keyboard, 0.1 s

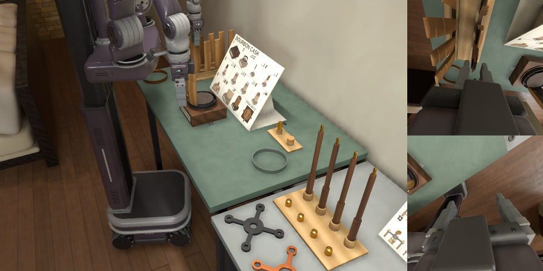R -92 575 988, 0 100 0, 4 0 -100, 94. L -67 696 1716, -1 100 0, 36 0 -93, 27. Base. Camera 1684, -2 60 80, 100 4 0

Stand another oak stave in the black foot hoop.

-
